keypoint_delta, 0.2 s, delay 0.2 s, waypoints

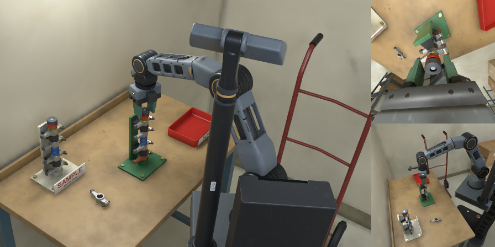R -66 951 1364, 0 100 0, 80 0 60, 44. Base. Camera 1202, 5 59 81, 100 -8 0

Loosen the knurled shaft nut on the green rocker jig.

R499501499491500524513499477 B500500499
